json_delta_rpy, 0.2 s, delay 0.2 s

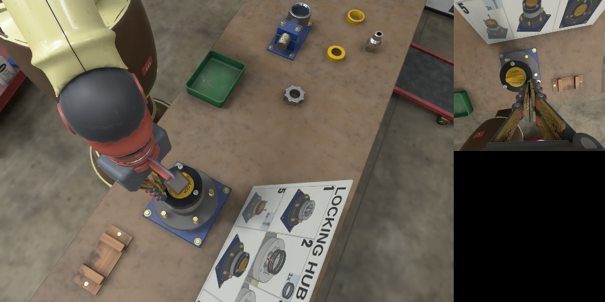R 454 -373 181, 0 -2 -100, -25 -97 1, 4. Camera 629 -487 726, -13 38 -91, 94 35 1

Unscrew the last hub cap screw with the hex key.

{"arm": {"position": {"x": 0.7, "y": -2.3, "z": 0.5}, "rotation": {"roll": -0.3, "pitch": 0.2, "yaw": 19.9}, "grip": 0.00}}
